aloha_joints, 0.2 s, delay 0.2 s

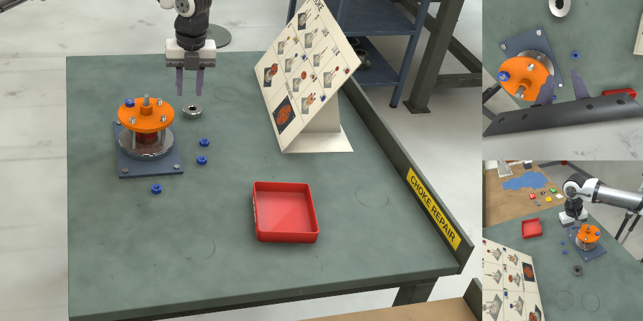R joints -32 99 86 91 81 93 47, 775 -134 160, 1 -1 -100, 96 -29 1, 33. Torso joints 662. Base. Camera 327 -1217 896, 38 68 -62, 90 -42 10
[-0.558, 1.735, 1.503, 1.581, 1.408, 1.626, 0.827, 0.30, 0.662, 0.000, 0.000, 0.000]

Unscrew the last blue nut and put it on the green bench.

[-0.706, 1.736, 1.378, 1.823, 1.359, 1.714, 1.596, 0.30, 0.662, 0.000, 0.000, 0.000]
